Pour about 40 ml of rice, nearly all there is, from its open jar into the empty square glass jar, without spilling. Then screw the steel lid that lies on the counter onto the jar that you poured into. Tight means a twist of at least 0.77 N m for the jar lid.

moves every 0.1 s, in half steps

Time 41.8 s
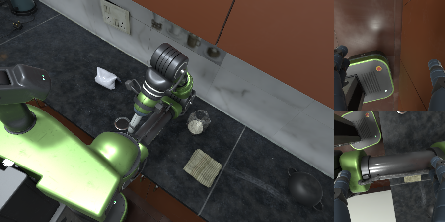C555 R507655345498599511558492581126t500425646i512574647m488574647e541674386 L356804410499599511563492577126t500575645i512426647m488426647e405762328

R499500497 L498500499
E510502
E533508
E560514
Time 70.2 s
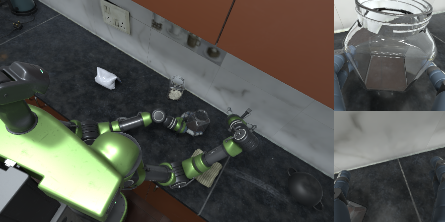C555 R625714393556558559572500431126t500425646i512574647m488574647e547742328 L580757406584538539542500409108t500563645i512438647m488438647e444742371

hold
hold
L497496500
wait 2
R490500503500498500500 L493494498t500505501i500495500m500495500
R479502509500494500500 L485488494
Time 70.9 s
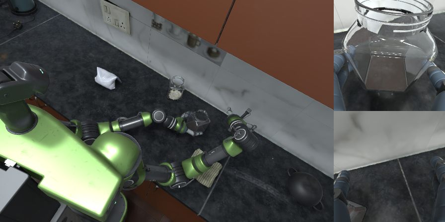C555 R625715393556558559572500431126t500425646i512574647m488574647e547742328 L580757406584538539542500409110t500564645i512437647m488437647e444742371

R460506520500490500500 L473480488t500504500
R443508531500484500500 L461472482500498500500
R420512544500478500500 L447464480497496500500
R403514554502472499500 L435462477494492502500
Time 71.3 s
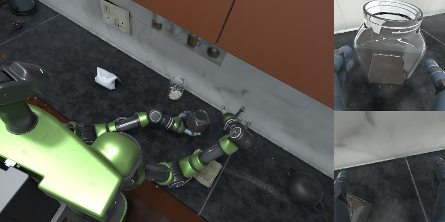C555 R617716397552558563578500437126t500425646i512574647m488574647e544744329 L575753404584538539542500409118t500568645i512433647m488433647e440746369

R391520561502468499500 L425466482488488504500
R386520565500466500500 L419474484483484508500
R384522566500464500500 L417484491479478511500
R383522567500464500500 L418492495474472515500
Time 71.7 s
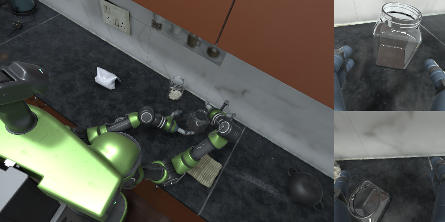C555 R602719407541557571586500450126t500425646i512574647m488574647e538748332 L564749402580543542548496412118t500568645i512433647m488433647e432752366

R383522567500464500500 L416498499469470516500
R383522567500464500500 L416500499469468516500
R383522567500464500500 L414500500469468516500
R383522567500466500500 L416502502469468516500
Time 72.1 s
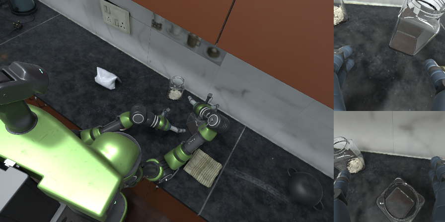C555 R580724419524557578596500470126t500425646i512574647m488574647e531751336 L549749402567559546564486425118t500568645i512433647m488433647e426756363

R384520566500466500500 L416502502469468516500
R388520564500466500500 L416502502469468516500
R400518557500470500500 L416502502468468517500
R415514547500474500500 L416502502468468517500
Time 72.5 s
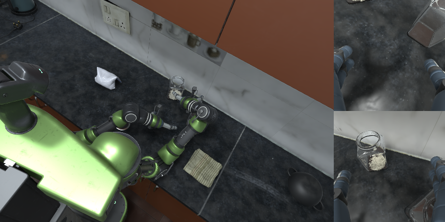C555 R562727430510557581599499489126t500425646i512574647m488574647e525752341 L535750402553572545578480440118t500568645i512433647m488433647e422758362

R437510533501482502500 L416502502469466519500
R457506523501486502500 L416502502471468518500
R476504511 L416502502471468518500
R488500504 L416502502469468516500
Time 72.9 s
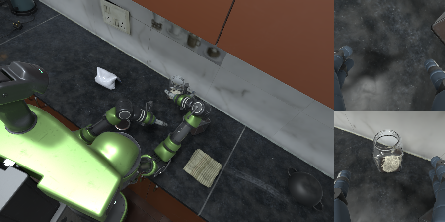C555 R553729435502557582600500498126t500425646i512574647m488574647e523752343 L521751402537584539589480459118t500568645i512433647m488433647e419759362

L417504503468468517500
L417504503468468517500
R497498500 L417504503468468517500
L414502503471468518500
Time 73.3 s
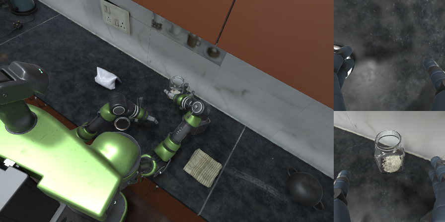C555 R553729435501557582600500498126t500425646i512574647m488574647e523752343 L508752403523593529596483479118t500568645i512433647m488433647e417759363

L414504503471468518500
L415502505471468518500
L417504503469468516500
L422504504469470516500
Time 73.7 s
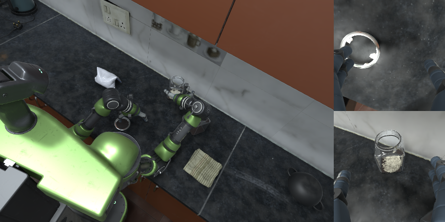C555 R553729435501557582600500498126t500425646i512574647m488574647e523752343 L495753403511598517599489497118t500568645i512433647m488433647e415760365

L430504504474474515500
L441502502477478513500
L456500501485484509500
L467500500489488506500
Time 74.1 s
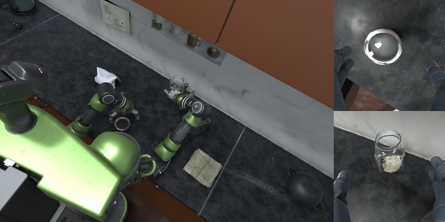C555 R553729435501557582600500498126t500425646i512574647m488574647e523752343 L483754404502600502599498514118t500568645i512433647m488433647e414760367

hold
hold
hold
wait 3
R496504505499500498500t500508500i500495500m500495500 L497504500t500491500i500508500m500509500
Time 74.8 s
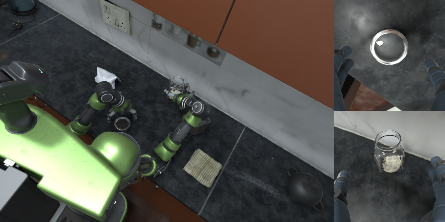C555 R553729435501557582600500498126t500425646i512574647m488574647e523752343 L481754404500600500599500517118t500568645i512433647m488433647e413760367

R497514512t500510500 L497510500t500497501i500502501m500502501
R497530525496500498500t500504500 L497522500t500496501i500503501m500503501
R498544537494500499500t500504500i500496500m500496500 L498532501t500495500i500504500m500504500
R499560551493500500500t500502500i500496500m500496500 L498540501t500496499i500503499m500503499
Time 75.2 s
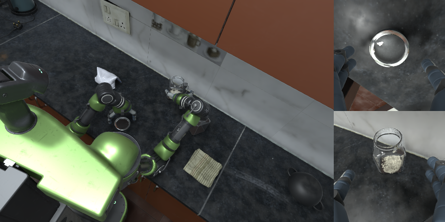C555 R553733439502559581600500498119t500432646i512568647m488568647e522752344 L481757404500600500599500517108t500562646i512437647m488438647e411761366

R499570561492502499500t500500499i500501500m500501500 L498544501t500497499i500503499m500503499
R497574565492502499500t500507501i500495501m500495501 L498542501t500498500i500504500m500504500
R499574564492502499500t500500499i500498500m500498500 L497538500t500498500i500501500m500501500
R497566558t500506502i500495501m500495501 L499530498500500500500t500495501i500503501m500503501
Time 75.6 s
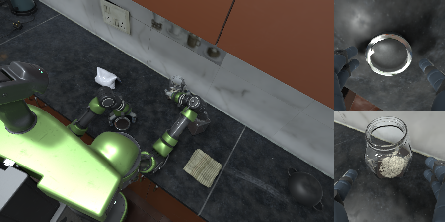C555 R553745449502562578600500498110t500437646i512564648m488564648e521751347 L481764404500600500599500517099t500558645i512442647m488442647e408762364

R499556551494500499500t500498499i500500499m500500499 L499524498t500498500i500501500m500501500
R497544542 L499516498t500497500i500503500m500503500
R498530534t500497499 L499510498t500499500i500500499m500500499
R498520524 Lt500501500i500501500m500501500
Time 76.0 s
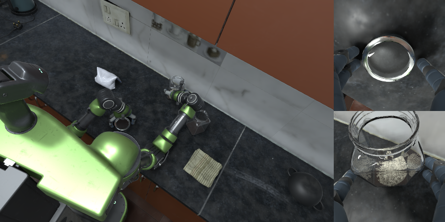C555 R553754457502564576600499498111t500436645i512564647m488564647e520750350 L482768404500600500599500517094t500555646i512444647m488444647e406763363

R497512515 Lt500502500
hold
hold
hold
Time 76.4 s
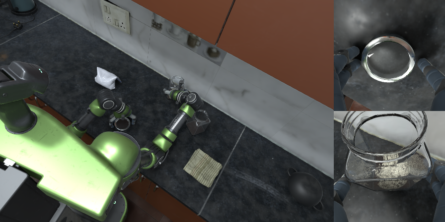C555 R553756459502564576600499498112t500435645i512564647m488564647e520749351 L482768404500600500599500517095t500557646i512444647m488444647e406763362

hold
Rt500505500i500495500m500495500 Lt500496500i500508500m500504500
Li500510500
Rt500505500i500495500m500495500 Lt500496500i500504500m500504500
Rt500505500i500495500m500495500 Lt500496500i500504500m500504500
Rt500505500i500495500m500495500 Lt500496500m500504500
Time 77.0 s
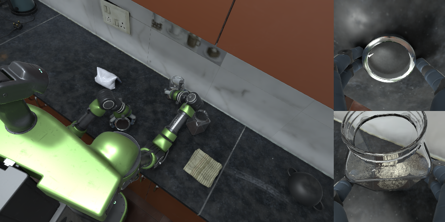C555 R553756459502564576600499498101t500441645i512559647m488559647e520749351 L482768404500600500599500517086t500552646i512451647m488449647e406763362

Rt500505500i500495500m500495500 Lt500495500m500504500
Rt500505500i500495500m500495500 Lt500499500i500501500m500501500
Rt500505500i500495500m500495500 Lt500497500i500503500m500502500
Rt500505500i500495500m500495500
Rt500501500i500499500m500499500 Lt500497500m500502500
Rt500514501i500489501m500489501 Lt500497500i500504500m500502500
Rt500528498i500479500m500479500
Rt500538494i500471498m500471498 Lt500497500m500502500
Ri500471498
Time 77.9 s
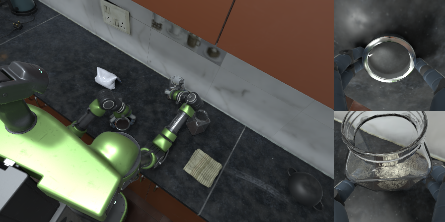C555 R553756459502564576600499498085t500449645i512552647m488552647e520749351 L482768404500600500599500517080t500549645i512453647m488452647e406763362

Rt500537493i500469497m500469497
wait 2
R499492498 L497494500
R499480498e501480502 L497482500e501482502
R500460500e502462503 L497462500e501464502
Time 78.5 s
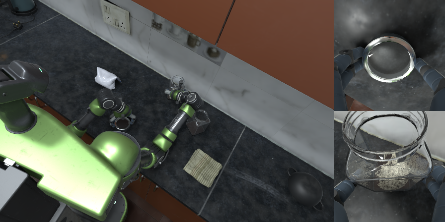C555 R553755459502565576600499498085t500450645i512552647m488552646e520749351 L482767404500600500599500517080t500549645i512453647m488452647e406762363

R497440500e502446503 L498444497e502448503
R496430498e502442503 L498434497e505442504
R495428496e502440503 L498434497e506442505
R498436497e501442502 L497440500e502444503
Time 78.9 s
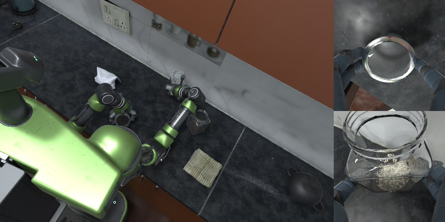C555 R553744459502565576600499498085t500450645i512552647m488552646e521740352 L482756404500600500599500517080t500549645i512453647m488452647e406754363

R499452498e500448500 L497458500e496448498
hold
hold
hold
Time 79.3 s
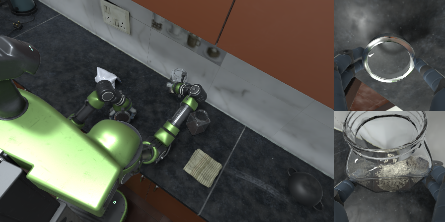C555 R553741459502565576600499498085t500450645i512552647m488552646e521733351 L482753404500600500599500517080t500549645i512453647m488452647e406747362

hold
R490494493503502500500 L496492505
R480496487503504500500 L495488516
R462500476503506500500 L493482533500498500500
R446502469503508500500 L489474551500496500500
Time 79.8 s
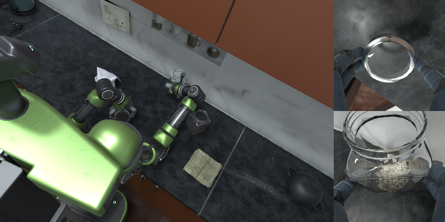C555 R551741458503564577600500496085t500450645i512552647m488552646e519735349 L481751406500600500599500517080t500549645i512453647m488452647e407747364

R424506457504512499500 L488466573500494500500
R410508448504516499500 L485458589500492500500
R401514443504518499500 L491452600502492499500
R403518443504516499500 L498448602503492500500
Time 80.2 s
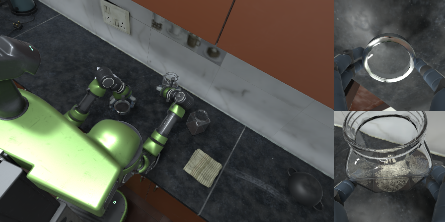C555 R539743451510563577599500488085t500450645i512552647m488552646e508743339 L480746420500600499598500521080t500549645i512453647m488452647e412744372

R417526451504514499500 L516448596503492500500
R434534460503510500500 L533450588501490502500
R456540473503508500500 L557452577500492500500
R474544482 L572454568502492499500
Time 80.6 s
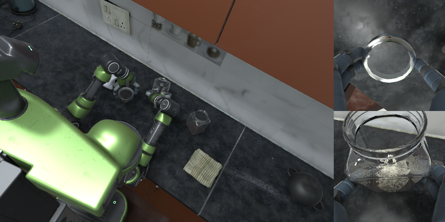C555 R527748444515562577598500481085t500450645i512552647m488552646e498748328 L484738435499600500597501525080t500549645i512453647m488452647e420737384

R485540491 L586454560502492499500
R494534495 L591456553502492499500
R495524496 L595460545502492499500
R498516497 L594468537502492499500
